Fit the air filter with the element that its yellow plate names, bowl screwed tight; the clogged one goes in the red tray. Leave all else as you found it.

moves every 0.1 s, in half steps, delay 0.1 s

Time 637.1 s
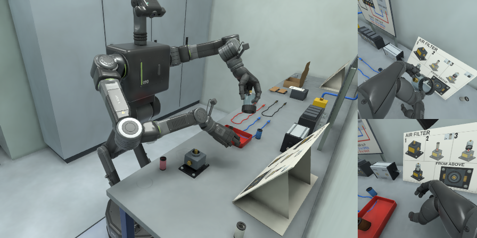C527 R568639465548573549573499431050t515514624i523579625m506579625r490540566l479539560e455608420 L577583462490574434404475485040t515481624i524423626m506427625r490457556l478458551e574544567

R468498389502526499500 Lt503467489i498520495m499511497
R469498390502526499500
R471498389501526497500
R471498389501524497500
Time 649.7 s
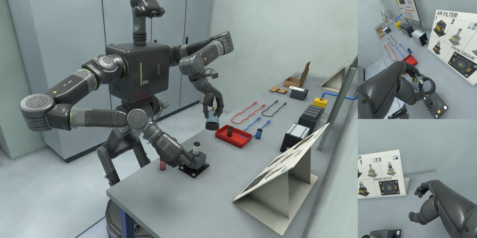C527 R514621402563571530544499410050t515514624i524579625m506579625r490540566l479539559e394583408 L535601452504599484421493439040t515480624i524423625m506427625r490457556l478458551e548540512

R487488417502526496500 L437558485524484503500e442560428
R490488427502522496500 L457580490516488502500e464582447
R491490441501518497500 L479588497508494502500e482582466
R494492456502514499500 L494582502e496574483
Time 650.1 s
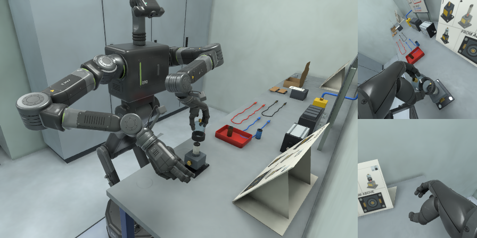C527 R512619386569569521529500404050t515514624i524579625m506579625r490541566l479539559e393582408 L525616449504600498427501432040t515480624i524423625m506427625r490457556l478458551e540554501

R494494477500510500500e500498500 L501568504e502566492
Re500494500 L499554506e501550494
L498540504e497538495
R499498503 L499526503499500498500e494526494
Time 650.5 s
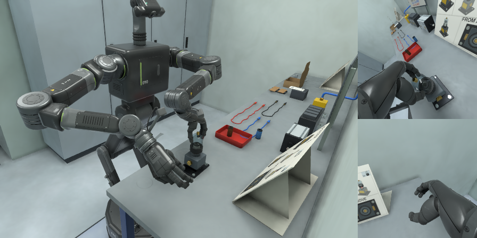C527 R511618382570569518525500403050t515514624i524579625m506579625r490541566l479539559e393581408 L525628449503600498426501432040t515480624i524423625m506427625r490457556l478458551e540565500

L499512503e495514496
Le500508500
hold
hold
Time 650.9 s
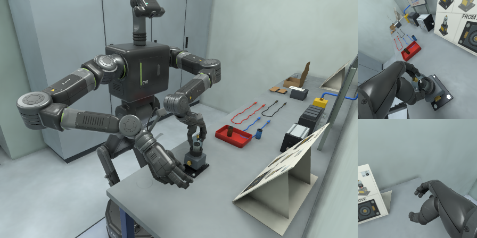C527 R511619382570569518525500403050t515514624i524579625m506579625r490541566l479539559e393583408 L526630449504600497427501432040t515480624i524423625m506427625r490457556l478458551e540567500

hold
hold
hold
R501498504
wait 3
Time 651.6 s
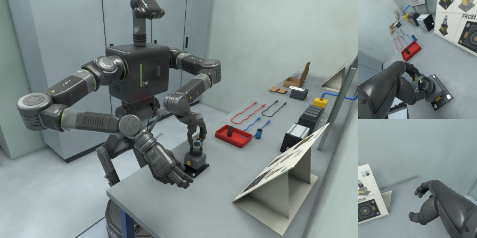C527 R511618382570569518525500403050t515514624i524579625m506579625r490541566l479539559e393582408 L526630449504600498427501432040t515480624i524423625m506427625r490457556l478458551e540567500

L502498503502542503500t503466489i497522494m500513496e518506512
L502498503507586507500e539510529
L503498505506608506500e551508540
R501496504 L504498502501610502500e557506548
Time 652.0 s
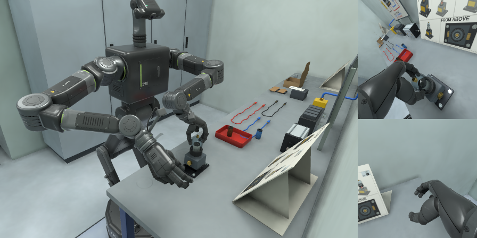C527 R511618383570569518525500403050t515514624i524579625m506579625r490541566l479539559e393582408 L526630450500600500404500473040t516480624i523422625m506427625r490457556l478458551e547568505

L503498501500610500500e554480551
L501498502500610500500
L501498502500610500500
L500498500498610501500
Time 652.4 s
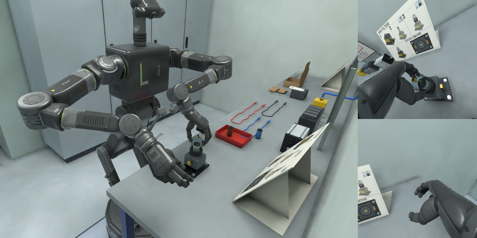C527 R511618383570569518525500403050t515514624i524579625m506579625r490541566l479539559e393582408 L527630450500600501412500548040t515480624i523423625m505427625r490457556l478458551e559564517

L500498500498610501500
L500498500498608501500
L500498500500606500500
Re502500499 L497498499500600500500e524484554
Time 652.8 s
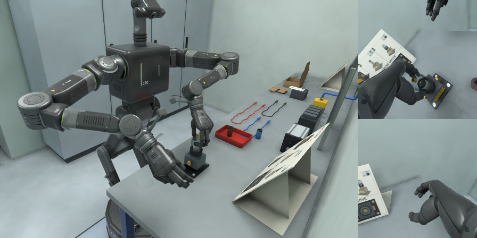C527 R511618383570569518525500403050t515514624i524579625m506579625r490541566l479539559e393582408 L528630449501600500470500595040t514480624i523423625m505427625r490457556l478458551e569563533

L497498499501588502500
L497498502499576503500
L497498502499568503500
L498498501498566501500
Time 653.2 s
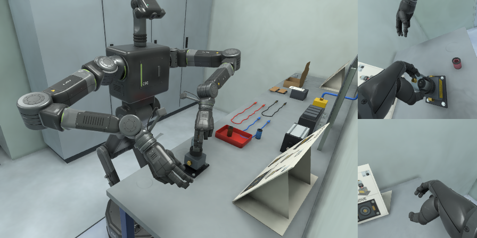C527 R511619382570569518525500403050t515514624i524579625m506579625r490541566l479539559e393582408 L528630448501600500526500597040t513480624i523423625m505427625r490457556l478458551e571560538

L498498501500566500500
L496498501500566500500e500564493
L496498501501570502500e492590481
L496498501503584501500
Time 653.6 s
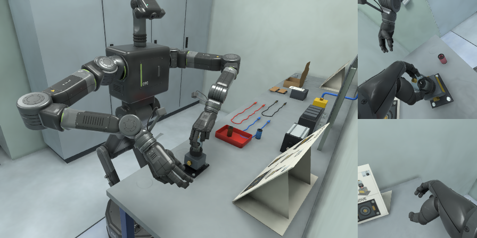C527 R511618383570569518525500403050t515514624i524579625m506579625r490541566l479539559e393582408 L528630448501600500567500574040t514480624i523423625m505427625r490457556l478458551e571571537

L496498501502598499500
L496498501500606500500
L494498502500608500500
L495500503500610500500
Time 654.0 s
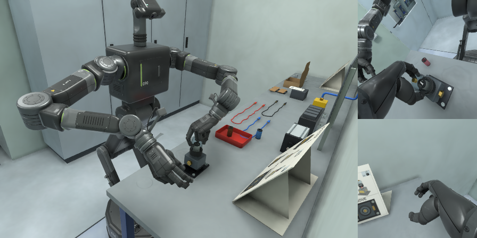C527 R511619383570569518525500403050t515514624i524579625m506579625r490541566l479539559e393582408 L527630447500600500599500512040t514480624i523423625m506427625r490457556l478458551e562579522

L495500503502610499500e421480401
L495500503501610497500
L496498505501610497500
L496498505501610497500
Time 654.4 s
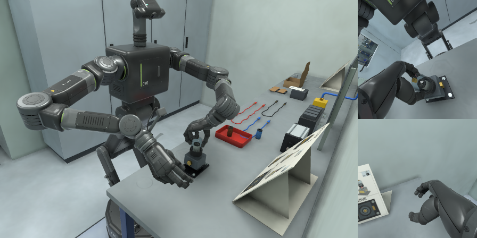C527 R511618383570569518525500403050t515514624i524579625m506579625r490541566l479539559e393582408 L526630447499600499579500439040t515480624i523423625m506427625r490457556l478458551e546576505

L497498507502600496500e426480444
L499498506502562496500
L501498504501524497500
hold
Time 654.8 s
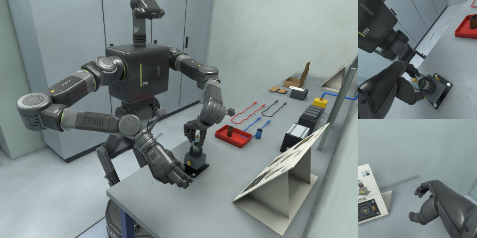C527 R511618383570569518525500403050t515514624i524579625m506579625r490541566l479539559e393582408 L526630447499600500543500410040t516480624i523423625m506428625r490457556l478458551e537574498

hold
Lt501466488i498522495
hold
L502498503
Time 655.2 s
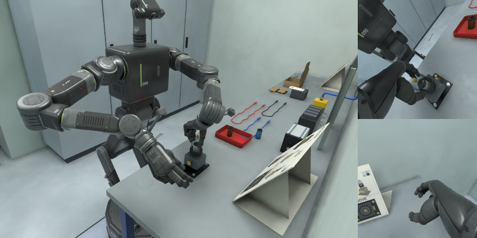C527 R511618383570569518525500403050t515514624i524579625m506579625r490541566l479539559e393582408 L526630447500600500543500410040t515480624i523423625m506427625r490457556l478458551e537574498

L505498504
hold
hold
Lt503469491i498521496
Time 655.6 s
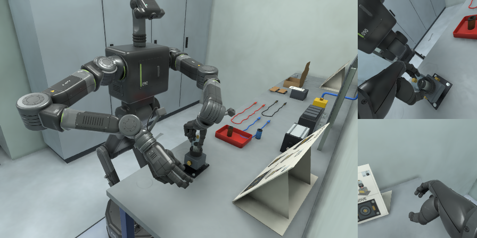C527 R511618383570569518525500403050t515514624i524579625m506579625r490541566l479539559e393582408 L526631447500600500543500410040t514480624i523423625m506427625r490457556l478458551e537574498

L504498507500498500500t501484497i499510499m500506499
L506498508500496500500t501500500i499500500m500501500
L506498508499492498500t500501500i500499500m500499500
L504498507499482498500t501501500i500498500m500498500
L505500504499448498500t501501500i500498500m500498500
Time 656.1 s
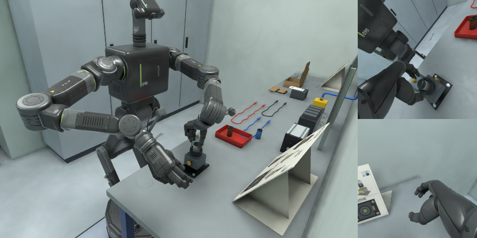C527 R511619382570569518525500403050t515514624i524579625m506579625r490541566l479539559e393582408 L526630448500600500547500412044t512483624i523422625m505425625r490457556l478458551e539574499

L505500504500410500500t502502500i500496500m500497500e555512542
L505498504500388500500t503508500i500493500m501492500r500501504l500501501
L502496503498382501500t502507500m501492500l501502505
L501496504498382501500t501504500i501498500m501495500r500502507l500502504e585512594
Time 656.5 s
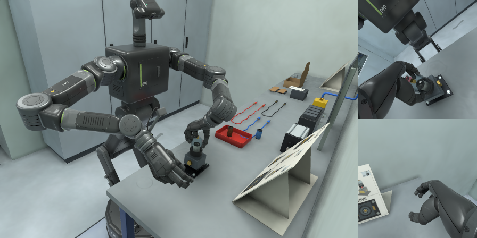C527 R511618383570569518525500403050t515514624i524579625m506579625r490541566l479539559e393582408 L527631448501600500590499456055t514487624i523416625m506419625r490458558l478459551e553577511

L501496504498382501500i501502500m501500500l501502506
L501496504498382501500t500499500i500503500m500502500r500499503e567494599
L499496503497384502500r500500502l501500504
L499494503497396502500i500501500r500500502l500500502e540456570
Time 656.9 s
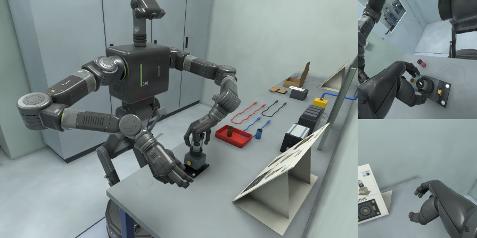C527 R511618383570569518525500403050t515514624i524579625m506579625r490541566l479539559e393582408 L528631448502600501593498536057t515489624i524417625m506417625r490459564l479461558e567576530

L499496503497408502500r500501502
L501496504498418501500l500500501e513432527
L499498506498426501500
L499498506498432501500e500448507
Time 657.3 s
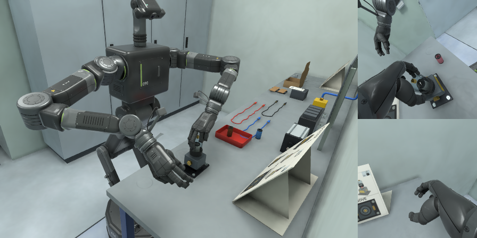C527 R511619383570569518525500403050t515514624i524579625m506579625r490541566l479539559e393583408 L528631448501600501554499584057t515489624i524417625m506418625r490459566l478461559e571563537

L499496506498434501500e503496505
L498498504498426501500e503546501
L501500504498414501500e498576489
L501496502497402499500
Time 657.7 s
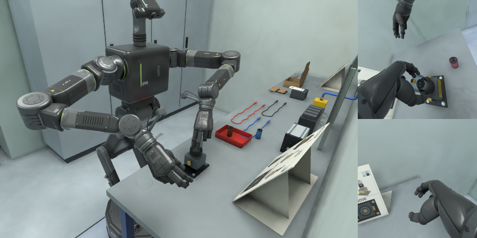C527 R511619383570569518525500403050t515514624i524579625m506579625r490541566l479539559e393583408 L527631449500600501506499600057t515489624i524417625m506418625r490459566l478461560e571569538

L501494502499394498500
L498496501500386500500
L497498502500382500500e447516410
L498498504502384499500e438510409
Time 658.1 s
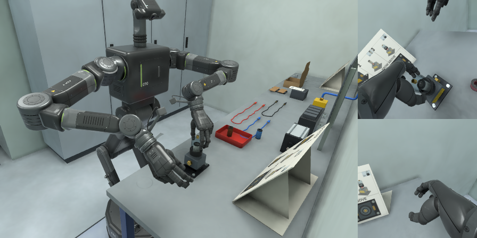C527 R511618383570569518525500403050t515514624i524579625m506579625r490541566l479539559e393582408 L528631448499600500435500576057t515489624i524417625m506418625r490459566l478461560e564575524

L496500505502384499500e431492409
L497500507502384499500e427490414
L498496504502382499500e428500426
L496498505503382501500e432488435
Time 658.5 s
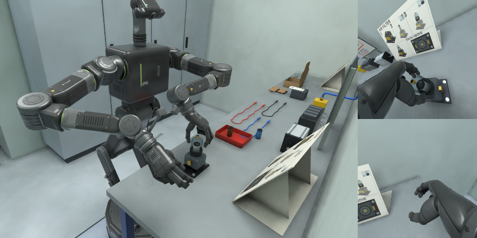C527 R511619383570569518525500403050t515514624i524579625m506579625r490541566l479539559e393582408 L527631448500600499400500505057t515489624i524417625m506418625r490459566l478461560e551574509

L496498505503384501500e435466443
L498496504502396499500e443464454
L498494501502438499500
L499496503
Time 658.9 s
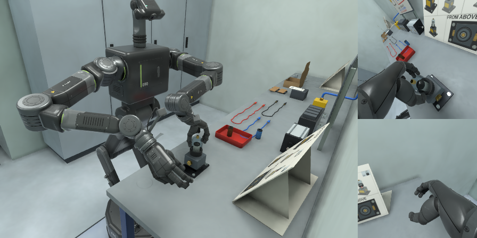C527 R511618383570569518525500403050t515514624i524579625m506579625r490541566l479539559e393582408 L527630448501600500424500435057t515489624i524417625m506418625r490459566l478461560e541569500

hold
hold
hold
hold
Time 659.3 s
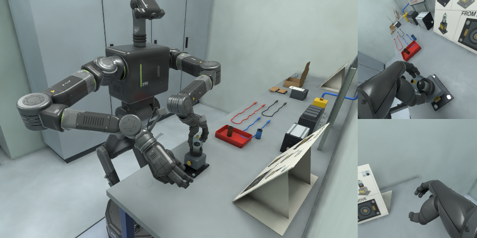C527 R511618383570569518525500403050t515514624i524579625m506579625r490541566l479539559e393582408 L527630449500600500427501432057t515489624i524417625m506418625r490459566l478461560e540569500

hold
L497498502
hold
hold
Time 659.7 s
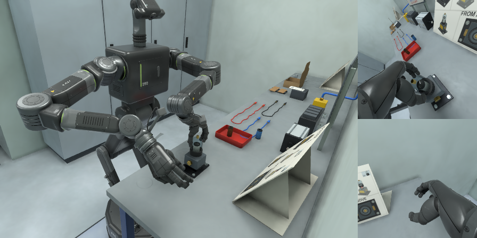C527 R511618383570569518525500403050t515514624i524579625m506579625r490541566l479539559e393582408 L527630448500600500426501432057t515489624i524417625m506418625r490459566l478461560e540569500

hold
L501500504498502501500t500496500i500504500m500504500
L502500503498506501500t500490500i500510500m500510500
L502498503500510500500t500488500i500512500m500512500e500492500
L499498503500520500500t500495500i500502500m500502500e501488502
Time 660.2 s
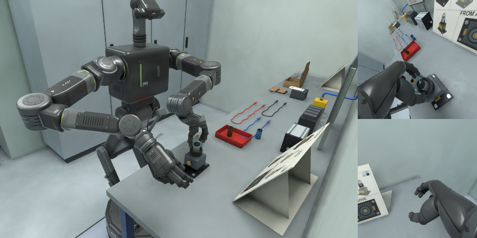C527 R511618383570569518525500403050t515514624i524579625m506579625r490541566l479539559e393582408 L527631449500600500425500434046t515484624i524423626m506424626r490459566l478461560e541568500

Re498502501 L499498503500554500500t501483497i499506499m500505498r500500498l501500498e520498515
L499498503500592500500t502470492i498513497m500511495r500500497e544510533
L501498504500610500500t503466490i498517496m500516494l501500497e559514547
L502496503499614498500t503465489i498520495m500518494r500500497l501500497
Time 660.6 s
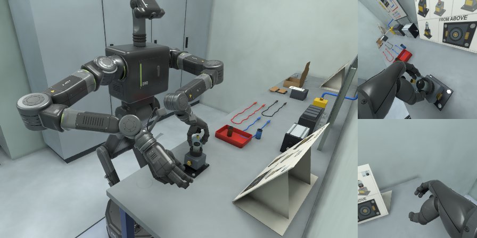C527 R511619383570569518525500403050t515514624i524579625m506579625r490541566l479539559e393583408 L527631449500600500403500474042t516481624i524423625m506425625r490459564l479461558e549569506

L504496502500616500500r500500497
L504496502500616500500t502465489i498519496l500500498
L503498501500616500500r500500497l500500498
L503498501497614499500e556484583
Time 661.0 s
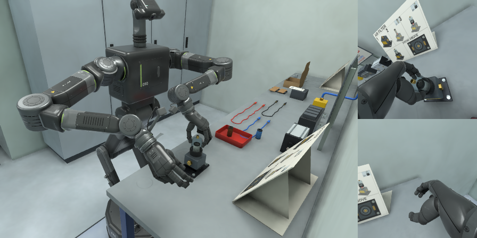C527 R511618383570569518525500403050t515514624i524579625m506579625r490541566l479539559e393583408 L527631449500600501416500554042t516482624i524424625m506426625r490460561l479461555e562566520

L501498502498614501500r500499497l500499498
L501498502500614500500
Re500500500 L501498502498600501500e525486555
L501498502498586501500r500499498l500499498
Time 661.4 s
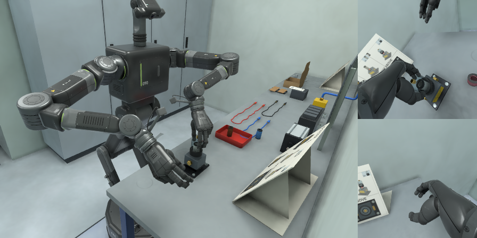C527 R511619383570569518525500403050t515514624i524579625m506579625r490541566l479539559e393582408 L527631448501600501480499598042t515481624i524424625m506425625r490459558l479460553e570563535

L501498502498578501500
L500498500498570501500
L502498499498566501500r499499499l500499499
L502498499500566500500e503546501
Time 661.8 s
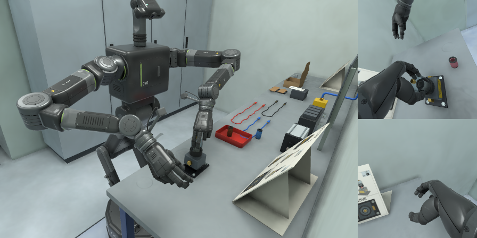C527 R511618383570569518525500403050t515514624i524579625m506579625r490541566l479539559e393582408 L527631448501600500533499594042t515481624i524424625m506425625r490458556l478459551e571562538

L502498499500572500500e498578489
L500498500500580500500
L500498500498588501500
L500498500500600500500
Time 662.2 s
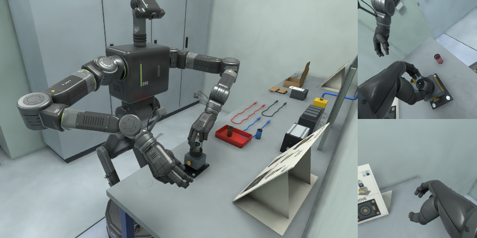C527 R511619383570569518525500403050t515514624i524579625m506579625r490541566l479539559e393582408 L527631448501600500576499565042t516481624i524424625m506425625r490457556l478458550e569575534

L498498501500610500500
L498498501500616500500
L497498502501618502500e423494397
L497498502502618499500
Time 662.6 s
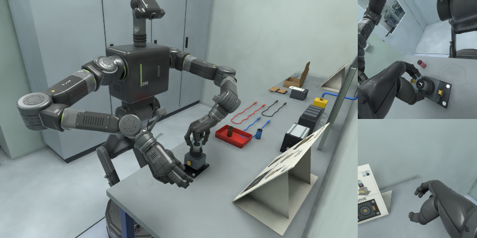C527 R511618383570569518525500403050t515514624i524579625m506579625r490541566l479539559e393582408 L527631448500600499600500493042t516481624i524424625m506425625r490457556l478458550e557579516

L497498502502616499500
L498498504501616497500
L498498504501612497500e419480434
L498498504503576498500
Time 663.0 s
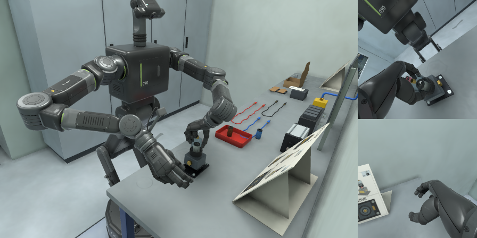C527 R511619383570569518525500403050t515514624i524579625m506579625r490541566l479539559e393582408 L527631448499600499564499423042t516481624i524424625m506425625r490457556l478458550e541575501

L498498504503534498500
Lt500465488m500516495r500499500
hold
hold
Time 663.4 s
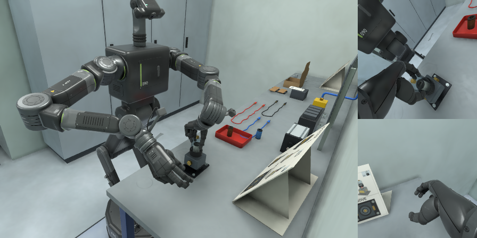C527 R511618383570569518525500403050t515514624i524579625m506579625r490541566l479539559e393582408 L527631448499600500543500410042t516481624i524424625m506425625r490457556l478458550e538574499

L499496503500498500500t500480495i499511498m500509497
L499496503500494500500t501498500i500501500m500501500r500501500
L499496503500492500500t501501500i500499500m500499500
L499496503500484500500t501501500i499499500m500499500
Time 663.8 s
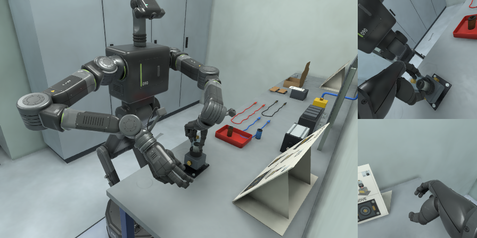C527 R511618383570569518525500403050t515514624i524579625m506579625r490541566l479539559e393582408 L527631448500600500545500411044t516483624i525423626m507424625r490457556l478458550e538575499

L499498503499448498500t500501500i499498500m500499500
L501498502499408498500t500502500i500498500m500498500e559512545
L505498504500388500500t500508500i500493500m500493500r500501502l500500502
L503498505499384503500t500507500m500495500r500502506l500501503e586514584
